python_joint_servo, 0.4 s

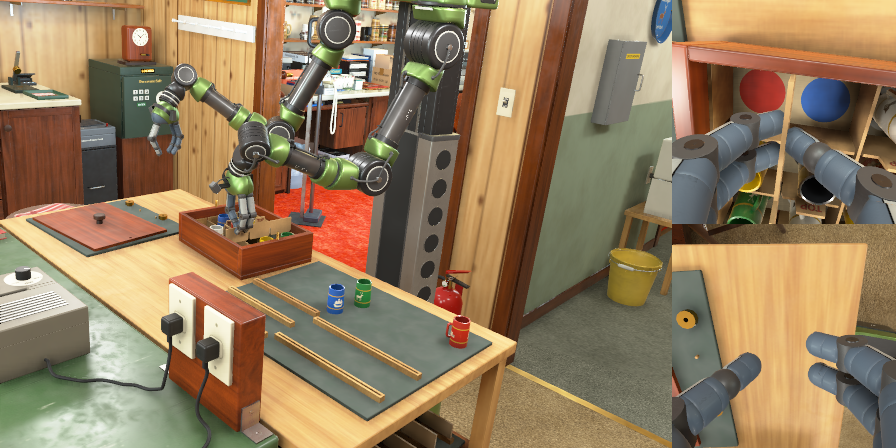R joints 30 19 104 27 -93 143, 555 -434 168, 0 0 -100, -96 -27 0, 30, tips 0 -24 146, 12 23 147, -12 23 147. L joints -6 20 93 33 -102 114, 578 122 102, -2 11 -99, 13 -99 -11, 0, tips 0 7 145, 12 -6 147, -12 -7 146. Torso joints 693. Base. Camera 1301 1477 675, -57 -75 -34, -81 58 9
right.servo_j([0.520, 0.336, 1.824, 0.478, -1.617, 2.502])
right.gripper.move(0.030)
right.move_thumb(0.000, -0.024, 0.146)
right.move_index(0.012, 0.023, 0.147)
right.move_middle(-0.012, 0.023, 0.147)
left.servo_j([-0.108, 0.345, 1.625, 0.580, -1.776, 1.986])
left.gripper.move(0.000)
left.move_thumb(0.000, 0.007, 0.145)
left.move_index(0.012, -0.006, 0.147)
left.move_middle(-0.012, -0.007, 0.146)
torso.move(0.693)
base.move(0.000, 0.000, 0.000)

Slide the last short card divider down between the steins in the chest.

right.servo_j([0.520, 0.336, 1.822, 0.477, -1.616, 2.503])
left.servo_j([-0.108, 0.329, 1.582, 0.574, -1.727, 1.953])
left.move_thumb(0.000, -0.017, 0.131)
left.move_index(0.012, 0.017, 0.134)
left.move_middle(-0.012, 0.013, 0.135)
